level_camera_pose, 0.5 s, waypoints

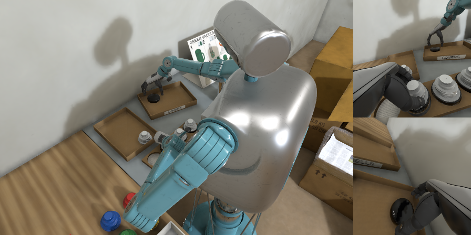R -145 896 1124, 0 100 -5, -100 0 8, 87, tips 16 -4 124, 21 97 125, 4 98 125. L -53 890 748, 21 87 44, 86 5 -52, 42, tips 18 -16 124, 20 -74 125, 3 -74 124. Base. Camera 1796, -1 70 72, 100 1 0
R464724531500600495400500508087t500500500i500500500m500500500 L487722437521587544586505448042t500500500i500500500m500500500 B500500500

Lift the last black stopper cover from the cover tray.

R463731531500600495400500509087i500501500 L487726437521587544586505448027t502455483i500529490m501516496
